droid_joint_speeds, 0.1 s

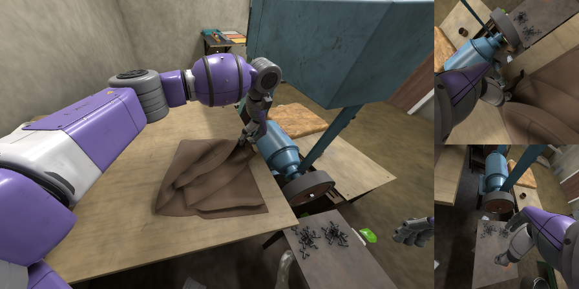R joints -35 90 67 139 75 -73 43, 373 -285 75, -26 -4 -97, 96 14 -26, 69, tips 15 4 124, 21 89 125, 4 89 126, -12 90 122. L joints 116 26 -83 78 83 -93 -1, 543 114 53, -38 48 -79, -48 63 61, 0, tips 17 -48 121, 20 -62 126, 5 -59 124, -13 -55 122. Torso joints 329. Base. Head 26 46. Camera 186 35 410, 63 30 -72, 43 -90 0

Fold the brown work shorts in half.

[0.00, 0.01, 0.00, 0.00, 0.00, 0.00, 0.01, 0.28, 0.000, 0.000, 0.000, 0.000, 0.000, 0.000, 0.000, 0.000, 0.000, 0.000, 0.000, 0.000, -0.05, -0.25, -0.04, -0.36, -0.05, 0.05, -0.09, 1.00, 0.000, 0.000, 0.000, 0.000, 0.000, 0.000, 0.000, 0.000, 0.000, 0.000, 0.000, 0.000, 0.000, 0.000, 0.000, 0.00, 0.00, 0.00]
